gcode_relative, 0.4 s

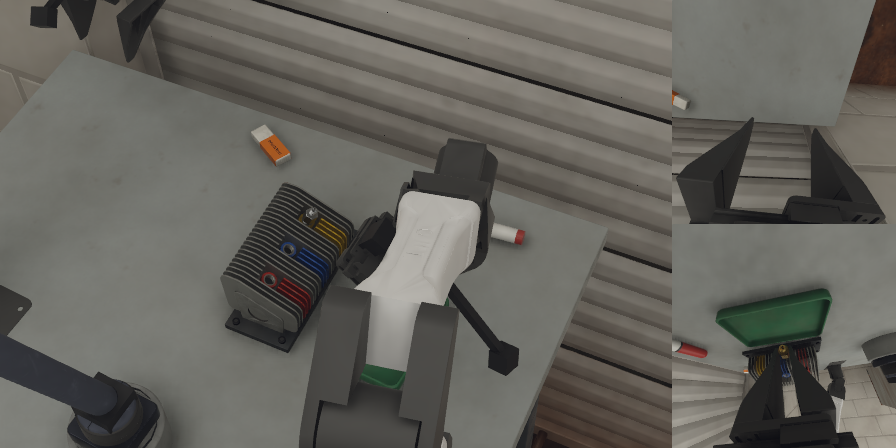R 242 -185 57, 1 60 -80, -100 0 -1, 14. L 397 297 109, -1 1 -100, 7 100 1, 75. Camera -306 -514 1052, 50 35 -79, 50 -86 -7

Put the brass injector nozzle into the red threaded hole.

T1 G91 G1 X-4.0 Y11.1 Z8.2 A-6.9 B-5.8 C4.9 S11.7
